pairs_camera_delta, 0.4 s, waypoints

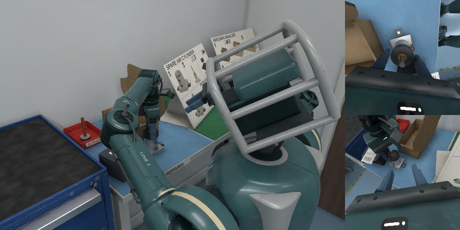R 61 -34 1050, -79 50 36, 11 -46 88, 49. L -81 61 1066, -1 88 47, 28 45 -85, 65. Base. Camera 1493, 1 -88 -47

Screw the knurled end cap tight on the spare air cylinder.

R: position x=+0 y=+0 z=+0 rotation rx=-0.2 ry=+0.0 rz=+0.0 | L: position x=+0 y=-1 z=+0 rotation rx=-0.2 ry=+2.7 rz=+1.4 grip=-17 | base forward=+0 left=+0 turn_left=+0.0
